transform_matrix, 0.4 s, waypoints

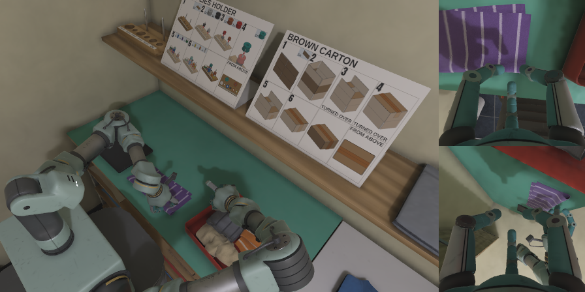R 515 -26 175, 28 78 -56, -95 32 -3, 43, tips 0 -30 147, 26 15 147, -26 15 147. L 384 115 59, 28 7 -96, 56 -82 10, 31, tips 0 24 147, 20 -12 147, -20 -12 147. Base. Camera 47 -437 1043, 53 46 -71, 70 -71 6
right matrix: -0.159 -0.947 0.279 0.515 -0.536 0.320 0.781 -0.026 -0.829 -0.025 -0.559 0.175; gripper: 0.043; thumb: 0.000 -0.030 0.147; index: 0.026 0.015 0.147; middle: -0.026 0.015 0.147
left matrix: 0.778 0.561 0.284 0.384 0.565 -0.822 0.074 0.115 0.275 0.103 -0.956 0.059; gripper: 0.031; thumb: 0.000 0.024 0.147; index: 0.020 -0.012 0.147; middle: -0.020 -0.012 0.147
base: 0.000 0.000 0.000

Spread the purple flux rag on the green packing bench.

right matrix: -0.185 -0.943 0.278 0.516 -0.528 0.334 0.781 -0.024 -0.829 -0.002 -0.560 0.174; thumb: 0.000 -0.029 0.147
left matrix: 0.770 0.573 0.282 0.383 0.576 -0.813 0.078 0.108 0.274 0.102 -0.956 0.021; thumb: 0.000 0.023 0.147
